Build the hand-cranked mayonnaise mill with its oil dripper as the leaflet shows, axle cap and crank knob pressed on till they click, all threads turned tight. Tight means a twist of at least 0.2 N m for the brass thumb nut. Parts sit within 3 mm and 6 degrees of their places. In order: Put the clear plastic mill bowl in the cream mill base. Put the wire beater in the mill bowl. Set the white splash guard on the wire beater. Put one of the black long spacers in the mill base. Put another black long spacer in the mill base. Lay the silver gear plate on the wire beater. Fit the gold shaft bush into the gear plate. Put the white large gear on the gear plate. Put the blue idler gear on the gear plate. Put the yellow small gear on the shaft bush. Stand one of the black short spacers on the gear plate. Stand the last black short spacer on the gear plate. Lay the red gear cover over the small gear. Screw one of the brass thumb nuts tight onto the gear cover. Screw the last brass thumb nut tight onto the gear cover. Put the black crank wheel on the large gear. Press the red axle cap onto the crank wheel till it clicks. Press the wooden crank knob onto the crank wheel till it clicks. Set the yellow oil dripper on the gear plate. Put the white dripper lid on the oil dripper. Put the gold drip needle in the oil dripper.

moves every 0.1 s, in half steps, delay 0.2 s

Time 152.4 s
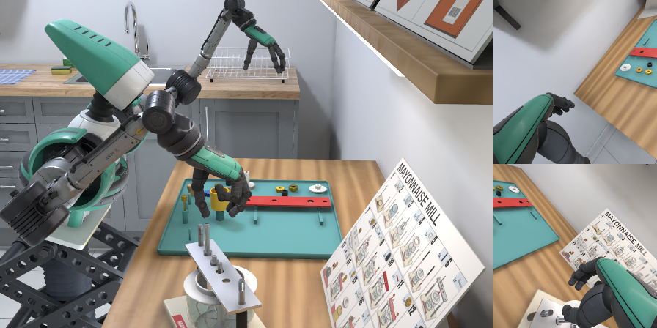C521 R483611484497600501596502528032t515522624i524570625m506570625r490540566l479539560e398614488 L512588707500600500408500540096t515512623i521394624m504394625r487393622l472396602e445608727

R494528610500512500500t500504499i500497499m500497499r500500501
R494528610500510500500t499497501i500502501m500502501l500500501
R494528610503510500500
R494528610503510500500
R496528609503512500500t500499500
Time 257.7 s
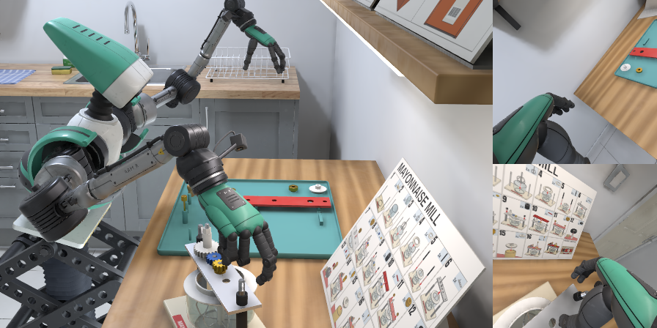C521 R495619450500600501573500432067t515506624i524588626m507588625r490540566l479539560e407612489 L512588707500600500408500540096t515512623i521394624m504394625r487393622l472396602e444608728

R522524609501520501500
R521522610501520501500
R522524612501518501500
R522524609501518501500
R522524609503520500500e547488514
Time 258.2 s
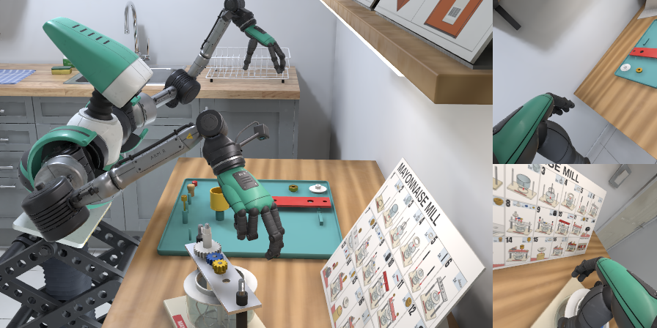C521 R500623475500600500562500421071t515504624i524590626m507590625r490540566l479539560e409612489 L512588706500600500408500540096t515512623i521394624m504394625r487393622l472396602e444608728

R521524610503520500500e554484518
R521522610500518500500e557484524
R521522610501518501500e566486532
R522522609501518501500e569484538
R521524610501520501500e568480543
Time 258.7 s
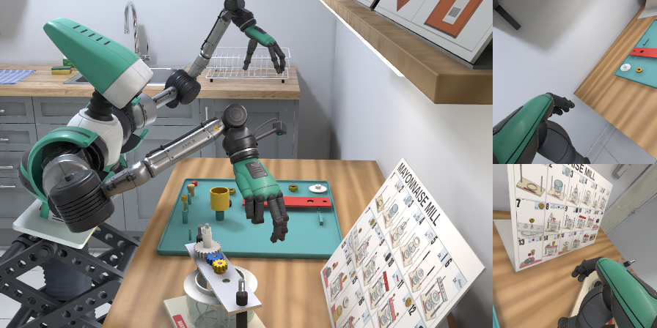C521 R506629503500600500547500412071t515504624i524590626m507590625r490540566l479539560e421610494 L511588706500600500408500540096t515512623i521394624m504394625r487393622l472396602e444608728

R521522610501520501500e568466552
R522522609500518500500e562454560 Le499502501
R522522609500518500500e557446570
R520522609500520500500e557444581
R520522609501520501500e555448591
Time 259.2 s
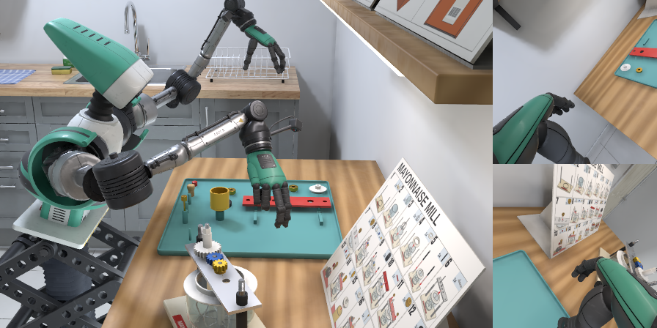C521 R512635534500600500530500405071t515504624i524590626m507590625r490540566l479539560e438602506 L512588706500600500408500540096t515512623i521394624m504394625r487393622l472396602e444608728

R521522607501518501500e547452597
R521522607501518499500e544458606
R521522607500520500500e538464617
R521520607500520500500e536482618
R521522607501518499500e536506615
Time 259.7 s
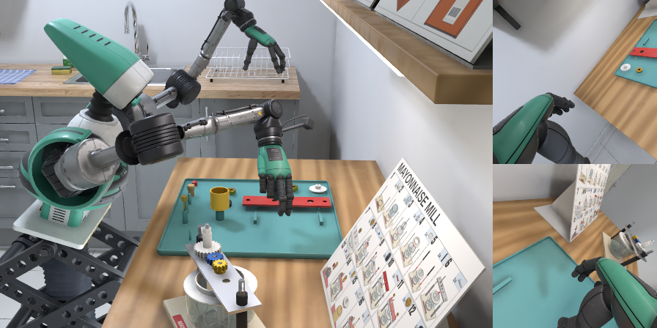C521 R517641559499600500515500401071t515504624i524590626m507590625r490540566l479539560e452590530 L512588707500600500408500540096t515512623i521394624m504394625r487393622l472396602e444608727

R519520602501516499500
R517520587500514500500
R513514566500512500500
R509510546501508499500
R504504523501504499500
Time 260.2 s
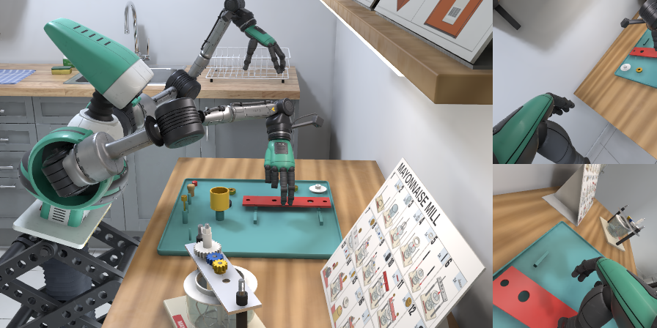C521 R522646586500600499499499400071t515504624i524590626m507590625r490540566l479539560e460591558 L512588707500600500408500540096t515512623i521394624m504394625r487393622l472396602e444608728

hold
hold
hold
R497512500
R496526501
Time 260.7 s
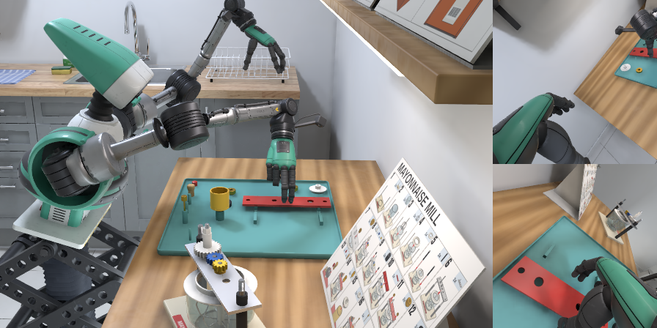C521 R524648594500600500494500400071t515504624i524590626m507590625r490540566l479539560e461595565 L512588707500600500408500540096t515512623i521394624m504394625r487393622l472396602e444608728

R497532500
R499526499
R499516499
hold
hold
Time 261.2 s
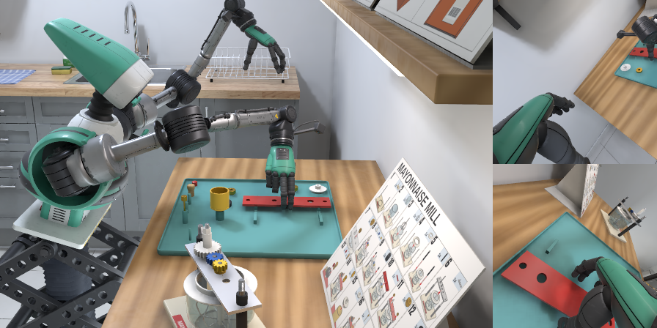C521 R524653594500600500494500400071t515504624i524590626m507590625r490540566l479539560e462597564 L512588707500600500408500540096t515512623i521394624m504394625r487393622l472396602e444608728

hold
Rt500507500i500496500m500495500
hold
Rt500507500i500496500m500495500
Rt500505500i500496500m500495500
Rt500499500i500496500m500495500
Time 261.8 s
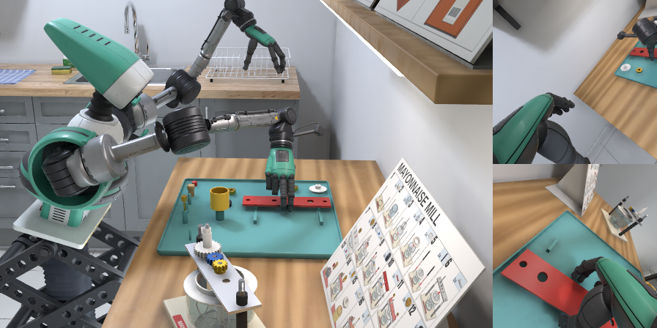C521 R524654594500600500494500400063t515509624i524587626m507586625r490540566l479539560e462597564 L512588707500600500408500540096t515512623i521394624m504394625r487393622l472396602e444608728

Rt500499500i500495500m500495500
Rt500498500i500495500m500495500
Ri500495500m500501500
Ri500495500
Rt500502500i500499500m500499500
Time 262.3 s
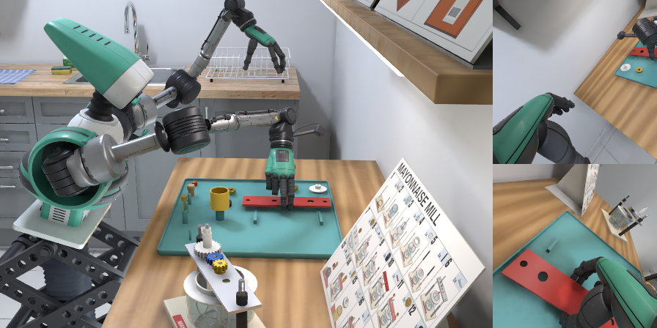C521 R524654594500600500494500400055t515510624i524580626m506580625r490540566l479539560e462597564 L512588706500600500408500540096t515512623i521394624m504394625r487393622l472396602e444608728

Rt501513499i499495499m500493499r500500499l500500499
Rt502524497i499490498m499488498r500500497l501500497
Rt502531494i499485497m499486496
Rt502529495r500500497l501501497
Rt502530494i498484497m500485496r500500497l501501497
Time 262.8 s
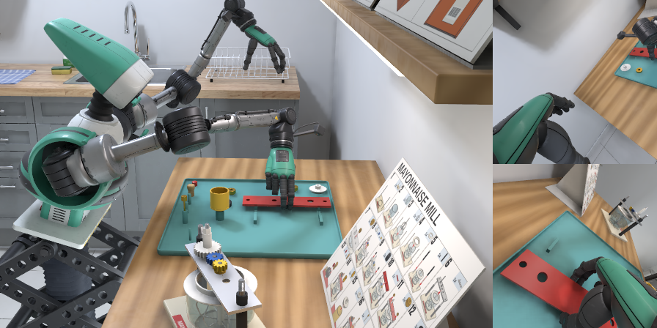C521 R524654594500600500494500400052t515511624i524578625m507578625r490540565l478539559e462597564 L512588707500600500408500540096t515512623i521394624m504394625r487393622l472396602e444608728

hold
Rr500500497l500500498
hold
Rr500501497l500500498
R500490500
R499470499
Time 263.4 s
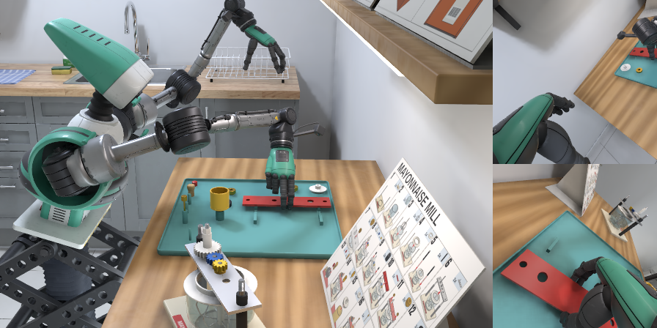C521 R524654594500600500494500400050t515512624i523577625m506577625r490540559l479540554e462597564 L512588707500600500408500540096t515512623i521394624m504394625r487393622l472396602e444608728

R494450487500492500500r499501499l500501499
R484436464500480500500
R472426442500468500500
R467420427500460500500r500501499l500501499e452430401
R462426419500454500500e436426399
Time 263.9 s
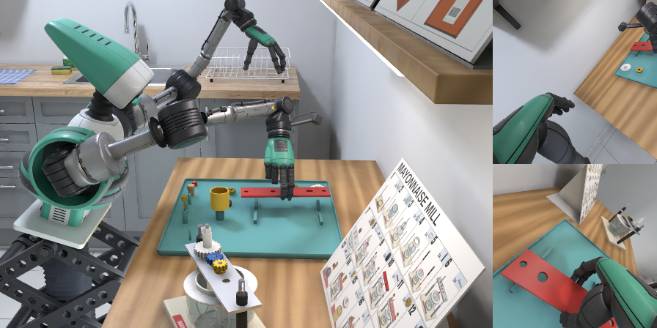C521 R522644589500600500503500400050t515512624i523577625m506577625r490541557l478541552e460592559 L512588707500600500408500540096t515512623i521394624m504394625r487393622l472396602e444608728

R458440411500450500500e427444388
R457452407500448500500
R458458403499446501500
R457456401499446501500
R456456403500446500500
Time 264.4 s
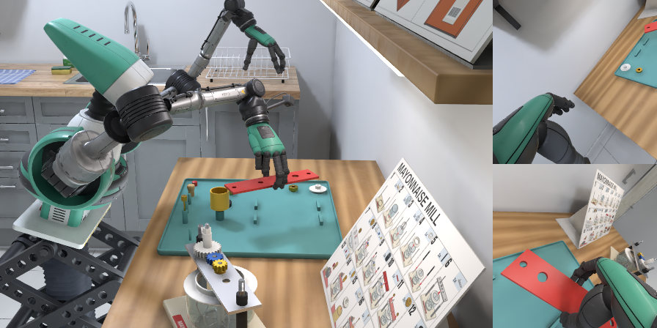C521 R512629567500600500544500410050t515512624i523577625m506577625r490542556l478542551e444578530 L512588707500600500408500540096t515512623i521394624m504394625r487393622l472396602e444608728

R456456403500446500500e411556389
R456458403500444500500e418580399
R457460401499444501500e420590414
R459458400497446500500e423582435
R458458406497448500500e430574452
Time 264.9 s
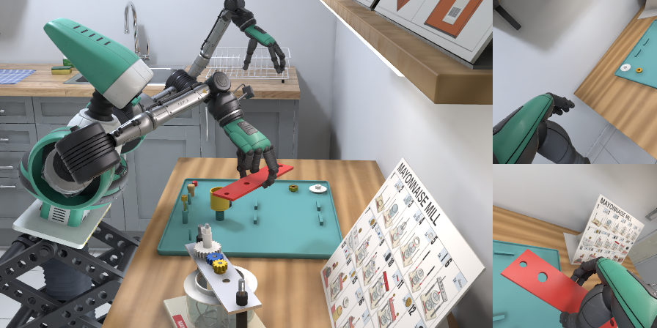C521 R501619542500600500581500442050t515512624i523577625m506577625r490542556l478542551e422589501 L511588707500600500408500540096t515512623i521394624m504394625r487393622l472396602e444608728

R461462414499452501500e438558467
R468470429499460501500
R477476448500470500500
R486486470500482500500t501531494i499485498r500501500
hold
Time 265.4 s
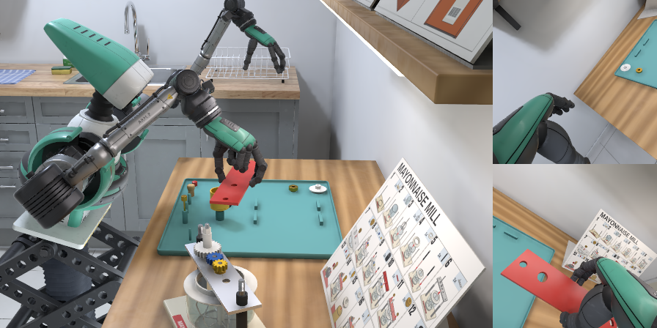C521 R492610520500600500598500480050t515512624i523577625m506577625r490542556l478542551e406606490 L512588706500600500408500540096t515512623i521394624m504394625r487393622l472396602e444608728

R499496499
hold
hold
R500500500 L500500500
Re494492500 L500502500e491496505
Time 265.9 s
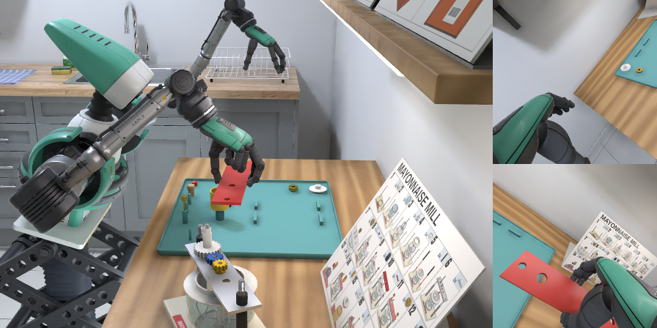C521 R491609518500600500599500485050t514512624i524577626m507578625r490543556l478542551e403608489 L512588707500600500408500540096t515512623i521394624m504394625r487393622l472396602e444608728

Re489484499 Le485492508
R499498501e485476498 L499500501e478486512
Re482474498 Le475482511
Re479468497 Le471478515
Re477464499 Le468476515
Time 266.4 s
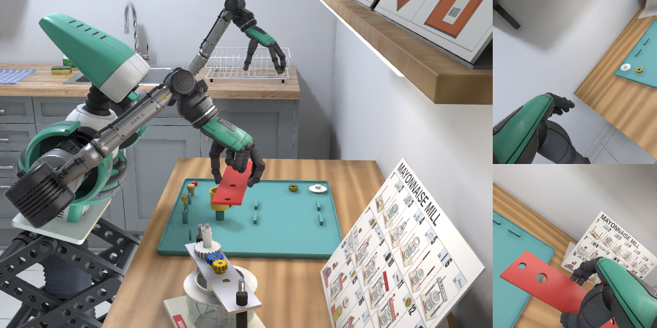C521 R491609518500600500599500485050t514512624i524577626m507578625r490543556l478542551e402605489 L512588707500600500408500540096t515512623i521394624m504394625r487393622l472396602e442607729

R500500500e477464499 Le470474514
Rt503530494i499485497e479462500 Le468470512
Re480464499 L497500500e470472511
R499498501e483466499 L497498500e474474510
R499496501e486472499 Le480476507
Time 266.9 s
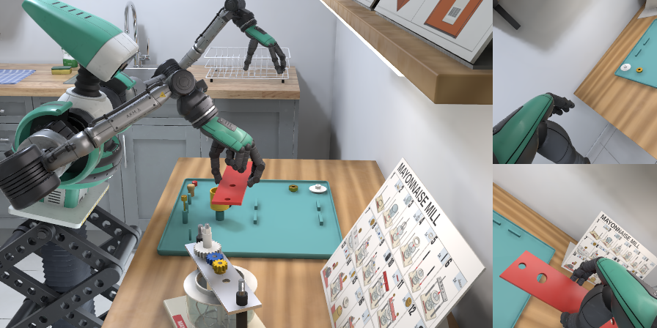C521 R491609518500600500599500485050t514512624i524577626m507578625r490543556l478542551e396596488 L512588707500600500408500540096t515512623i521394624m504394625r487393622l472396602e434600732

Re490480501 L500500500e486484505
R500496500 Le490488504
R500496500t504531494
hold
L499498501
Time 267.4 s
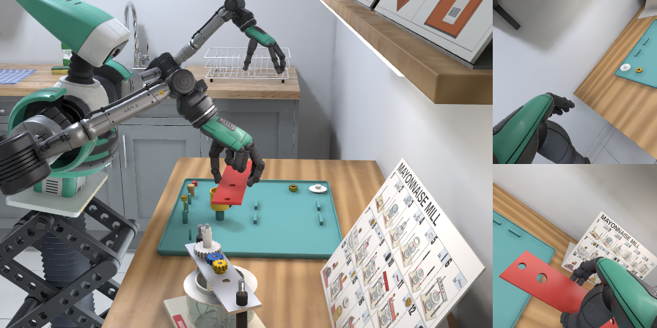C521 R491609518500600500599500485050t514512624i524577626m507577625r490543556l478542551e393589488 L512588706500600500408500540096t515512623i521394624m504394625r487393622l472396602e429595734

hold
hold
R497494484500494500500
R495492464500490500500
R493492439500484500500
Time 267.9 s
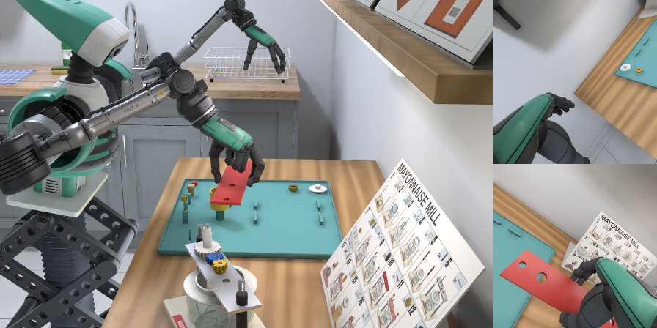C521 R491609518500600500599500485050t515512624i524577626m507577625r490543556l478542551e393589488 L512588707500600500408500540096t515512623i521394624m504394625r487393622l472396602e429595734

R491490422500480500500
R489490407500476500500
R488492400500474500500
R490496396500472500500
R489496395500472500500
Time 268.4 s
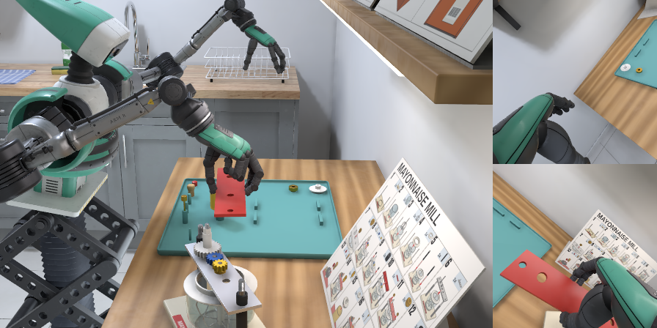C521 R488608500499600500600501502050t515512624i524577626m507577625r490543556l478542551e389593488 L512588706500600500408500540096t515512623i521394624m504394625r487393622l472396602e429595734

R489496395499472501500
R489498397499472501500
R492502408499474501500
R493506420499478501500
R492506440497484500500
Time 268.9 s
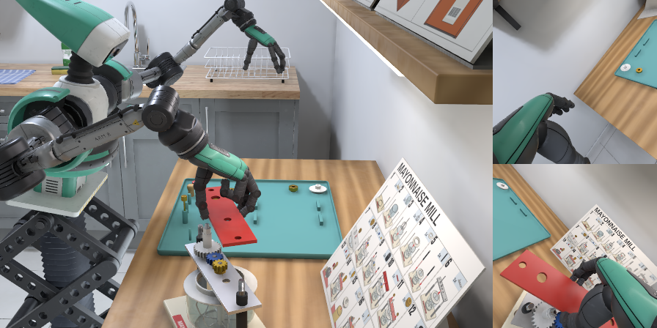C521 R486607475498600501597501525050t515512624i524577626m507577625r490543556l478542551e390592488 L512588706500600500408500540096t515512623i521394624m504394625r487393622l472396602e429595734

R495504459497490500500
R497500479
R499498493500498500500
hold
hold
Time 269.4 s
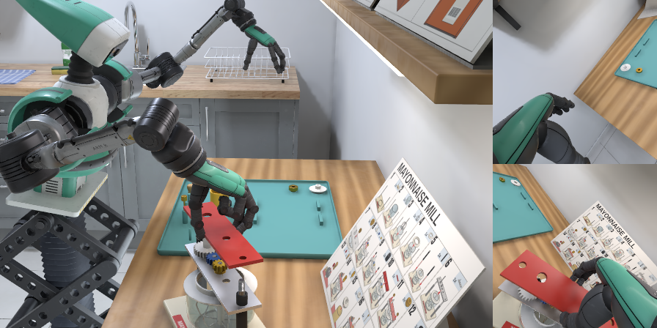C521 R485609461498600500593502537050t515512624i524577626m507577625r490543556l478542551e397588489 L512588706500600500408500540096t515512623i521394624m504394625r487393622l472396602e429595734

R499510501
R497520503500502503500
R499524501
R501518501
R499514501
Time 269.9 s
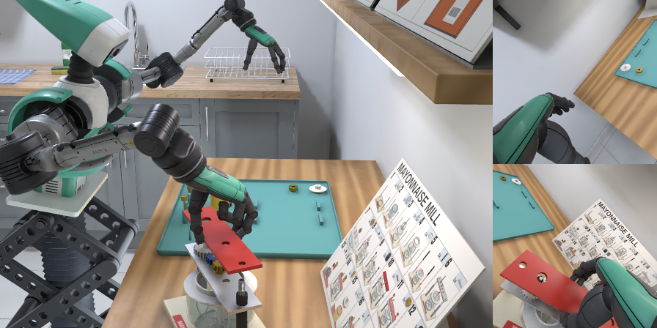C521 R484612462497600500593503537050t515512624i524577626m507577625r490543556l478542551e396589489 L512588706500600500408500540096t515512623i521394624m504394625r487393622l472396602e429595734

R499512501
hold
hold
hold
R499504501
